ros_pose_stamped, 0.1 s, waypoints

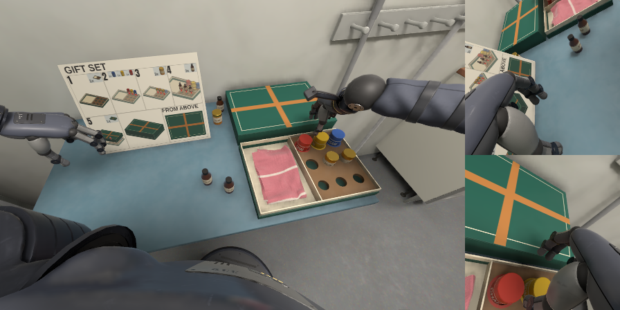R 602 -154 135, 0 0 -100, 100 9 0, 61, tips 15 9 124, 24 84 125, 7 85 126, -10 41 66, -21 39 60. L 267 440 205, 0 0 -100, -70 71 0, 65, tips 15 -7 125, 24 -87 126, 6 -87 125, -10 -40 66, -21 -39 59. Base. Head 14 55. Camera 120 18 555, 56 14 -82, 24 -97 0
right_pose: {position: {x: 0.6024, y: -0.1544, z: 0.1352}, orientation: {x: 0.676, y: 0.737, z: 0.001, w: 0.002}}
right_gripper: {position: 0.0610}
right_thumb: {thumb_x: 0.0151, thumb_y: 0.0087, thumb_z: 0.1242}
right_index: {index_x: 0.0238, index_y: 0.0843, index_z: 0.1254}
right_middle: {middle_x: 0.0066, middle_y: 0.0851, middle_z: 0.1256}
right_ring: {ring_x: -0.0098, ring_y: 0.0405, ring_z: 0.0659}
right_little: {little_x: -0.0211, little_y: 0.0386, little_z: 0.0600}
left_pose: {position: {x: 0.2674, y: 0.4401, z: 0.2045}, orientation: {x: 0.381, y: -0.925, z: -0.001, w: 0.001}}
left_gripper: {position: 0.0654}
left_thumb: {thumb_x: 0.0149, thumb_y: -0.0066, thumb_z: 0.1247}
left_index: {index_x: 0.0237, index_y: -0.0871, index_z: 0.1257}
left_middle: {middle_x: 0.0062, middle_y: -0.0868, middle_z: 0.1255}
left_ring: {ring_x: -0.0098, ring_y: -0.0402, ring_z: 0.0660}
left_little: {little_x: -0.0210, little_y: -0.0388, little_z: 0.0592}
base: {forward: 0.0000, left: 0.0000, turn_left: 0.000}
head: {pan: 0.246, tilt: 0.960}

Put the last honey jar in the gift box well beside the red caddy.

right_pose: {position: {x: 0.6026, y: -0.1541, z: 0.1348}, orientation: {x: 0.671, y: 0.741, z: 0.001, w: 0.003}}
right_gripper: {position: 0.0606}
right_thumb: {thumb_x: 0.0152, thumb_y: 0.0088, thumb_z: 0.1242}
right_index: {index_x: 0.0237, index_y: 0.0838, index_z: 0.1253}
right_middle: {middle_x: 0.0066, middle_y: 0.0852, middle_z: 0.1256}
right_ring: {ring_x: -0.0098, ring_y: 0.0406, ring_z: 0.0655}
right_little: {little_x: -0.0209, little_y: 0.0386, little_z: 0.0600}
left_pose: {position: {x: 0.2673, y: 0.4399, z: 0.2046}, orientation: {x: 0.381, y: -0.925, z: 0.000, w: 0.000}}
left_gripper: {position: 0.0659}
left_thumb: {thumb_x: 0.0149, thumb_y: -0.0069, thumb_z: 0.1247}
left_index: {index_x: 0.0237, index_y: -0.0872, index_z: 0.1257}
left_middle: {middle_x: 0.0062, middle_y: -0.0873, middle_z: 0.1255}
left_ring: {ring_x: -0.0099, ring_y: -0.0406, ring_z: 0.0658}
left_little: {little_x: -0.0214, little_y: -0.0389, little_z: 0.0582}
base: {forward: 0.0001, left: 0.0000, turn_left: 0.169}
head: {pan: 0.237, tilt: 0.955}
